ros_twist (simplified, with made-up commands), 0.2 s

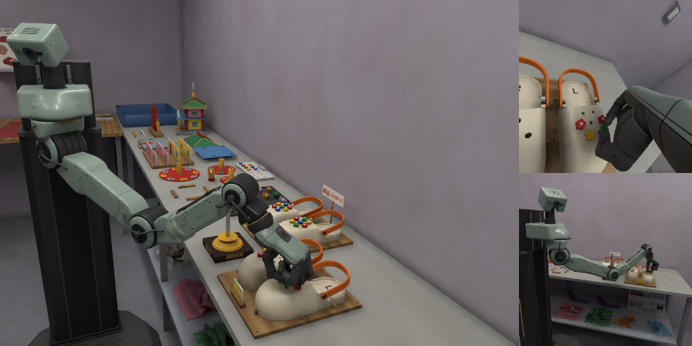R 705 476 93, 0 0 -100, 71 70 0, 3, tips 22 39 129, 24 69 131, 8 54 77, -13 50 69. Base. Camera 1425 42 667, -85 41 -33, 42 91 4

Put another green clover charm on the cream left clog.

twist: {linear: {x: -0.004, y: 0.002, z: -0.006}, angular: {x: 0.00, y: 0.00, z: 0.00}}
gripper: {position: 0.000}
thumb: {thumb_x: 0.000, thumb_y: 0.000, thumb_z: 0.000}
index: {index_x: 0.000, index_y: 0.000, index_z: 0.000}
middle: {middle_x: 0.000, middle_y: 0.000, middle_z: 0.000}
ring: {ring_x: 0.000, ring_y: 0.000, ring_z: 0.000}
cmd_vel: {linear: {x: 0.000, y: 0.000}, angular: {z: 0.00}}
